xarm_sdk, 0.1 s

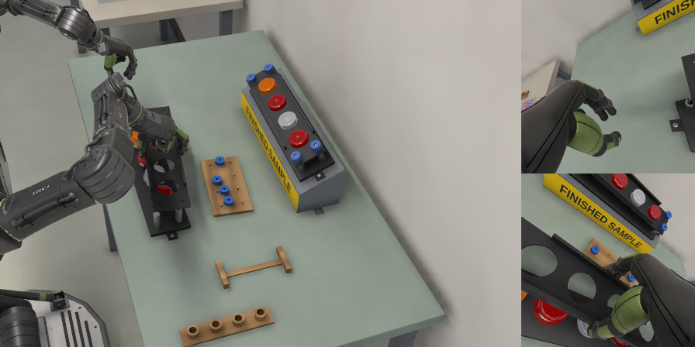R 464 -20 115, 0 0 -100, 99 -13 0, 81, tips 15 0 125, 24 96 126, 6 96 125, -10 43 56, -22 42 51. L 432 283 135, 0 0 -100, -94 -34 0, 24, tips 15 -27 124, 24 -67 125, 6 -67 125, -10 -40 66, -21 -39 59. Base. Camera 211 -1257 1261, 28 66 -70, 94 -35 5
right.set_servo_cartesian([464.4, -19.7, 115.2, 179.8, 0.2, 82.4])
right.set_gripper_position(714)
right.move_thumb(14.8, 0.5, 125.1)
right.move_index(23.7, 95.8, 125.5)
right.move_middle(5.9, 96.3, 125.4)
right.move_ring(-9.9, 42.7, 56.1)
right.move_little(-21.9, 41.9, 51.1)
left.set_servo_cartesian([431.7, 282.9, 134.6, -179.9, -0.2, -69.8])
left.set_gripper_position(215)
left.move_thumb(14.9, -27.3, 124.5)
left.move_index(24.0, -66.5, 125.1)
left.move_middle(5.7, -66.6, 124.9)
left.move_ring(-9.9, -40.0, 66.0)
left.move_little(-21.2, -39.1, 59.3)
base.move(0.0, 0.0, 0.0)

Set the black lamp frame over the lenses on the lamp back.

right.set_servo_cartesian([465.3, -2.1, 117.2, 179.9, 0.2, 88.4])
right.set_gripper_position(586)
right.move_thumb(14.8, 22.5, 125.1)
right.move_index(23.7, 82.8, 126.5)
right.move_middle(5.5, 85.3, 125.4)
right.move_ring(-10.0, 42.9, 56.1)
right.move_little(-21.6, 41.9, 50.9)
left.set_servo_cartesian([431.6, 282.9, 134.7, -179.9, -0.2, -69.9])
left.set_gripper_position(218)
left.move_thumb(14.4, -26.6, 123.6)
left.move_index(24.0, -66.9, 125.7)
left.move_middle(5.7, -66.7, 124.9)
left.move_ring(-10.0, -39.9, 66.1)
left.move_little(-21.0, -39.1, 59.2)
base.move(0.1, -0.1, 0.0)
